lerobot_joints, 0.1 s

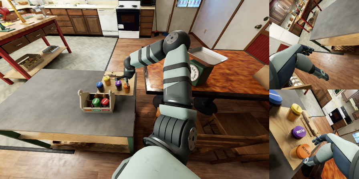R joints 145 47 10 108 44 12 -8, 497 -435 128, -2 0 -100, 79 -61 -2, 60, tips 13 3 105, 20 75 105, 5 75 105, -8 34 55. L joints 167 61 32 114 63 -8 -45, 471 350 283, 0 0 -100, -100 0 0, 81, tips 13 10 103, 18 -89 104, 3 -89 105, -11 -90 102. Torso joints 669. Base. Head -50 48. Camera 104 -60 640, 43 -51 -74, -77 -64 0
{"right_j1.pos": 145.3, "right_j2.pos": 46.7, "right_j3.pos": 10.2, "right_j4.pos": 107.5, "right_j5.pos": 44.4, "right_j6.pos": 12.2, "right_j7.pos": -7.8, "right_grip.pos": 74, "right_thumb_x.pos": 12.7, "right_thumb_y.pos": 3.1, "right_thumb_z.pos": 104.5, "right_index_x.pos": 19.9, "right_index_y.pos": 75.4, "right_index_z.pos": 105.4, "right_middle_x.pos": 5.4, "right_middle_y.pos": 75.2, "right_middle_z.pos": 105.2, "right_ring_x.pos": -8.3, "right_ring_y.pos": 33.6, "right_ring_z.pos": 55.2, "left_j1.pos": 167.0, "left_j2.pos": 61.2, "left_j3.pos": 31.7, "left_j4.pos": 113.6, "left_j5.pos": 63.0, "left_j6.pos": -8.1, "left_j7.pos": -45.2, "left_grip.pos": 100, "left_thumb_x.pos": 12.6, "left_thumb_y.pos": 10.3, "left_thumb_z.pos": 103.3, "left_index_x.pos": 17.7, "left_index_y.pos": -89.0, "left_index_z.pos": 104.3, "left_middle_x.pos": 3.4, "left_middle_y.pos": -89.5, "left_middle_z.pos": 105.3, "left_ring_x.pos": -10.6, "left_ring_y.pos": -90.1, "left_ring_z.pos": 102.1, "t1.pos": 668.9, "forward.pos": 0.0, "left.pos": 0.0, "turn_left.pos": 0.0, "pan.pos": -50.0, "tilt.pos": 48.0}

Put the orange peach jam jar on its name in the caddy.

{"right_j1.pos": 143.8, "right_j2.pos": 46.8, "right_j3.pos": 10.3, "right_j4.pos": 108.0, "right_j5.pos": 43.7, "right_j6.pos": 14.2, "right_j7.pos": -6.6, "right_grip.pos": 75, "right_thumb_x.pos": 12.8, "right_thumb_y.pos": 2.8, "right_thumb_z.pos": 104.5, "right_index_x.pos": 20.1, "right_index_y.pos": 75.4, "right_index_z.pos": 105.4, "right_middle_x.pos": 5.4, "right_middle_y.pos": 75.4, "right_middle_z.pos": 105.2, "right_ring_x.pos": -8.3, "right_ring_y.pos": 33.6, "right_ring_z.pos": 55.3, "left_j1.pos": 167.0, "left_j2.pos": 61.2, "left_j3.pos": 31.8, "left_j4.pos": 113.6, "left_j5.pos": 63.0, "left_j6.pos": -8.1, "left_j7.pos": -45.2, "left_grip.pos": 100, "left_thumb_x.pos": 12.6, "left_thumb_y.pos": 10.3, "left_thumb_z.pos": 103.3, "left_index_x.pos": 17.8, "left_index_y.pos": -89.0, "left_index_z.pos": 104.3, "left_middle_x.pos": 3.4, "left_middle_y.pos": -89.5, "left_middle_z.pos": 105.3, "left_ring_x.pos": -10.6, "left_ring_y.pos": -90.1, "left_ring_z.pos": 102.1, "t1.pos": 668.9, "forward.pos": -0.1, "left.pos": -0.1, "turn_left.pos": 0.0, "pan.pos": -49.9, "tilt.pos": 48.0}
